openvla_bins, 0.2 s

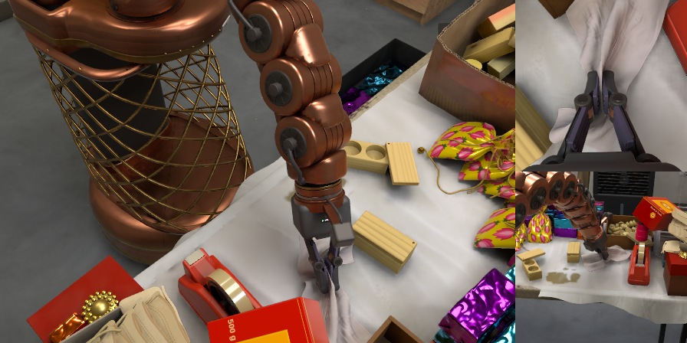R 102 159 694, 13 93 34, -97 19 -15, 3. Camera 1413, 0 -64 -77

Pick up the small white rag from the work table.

123 107 116 128 128 128 0
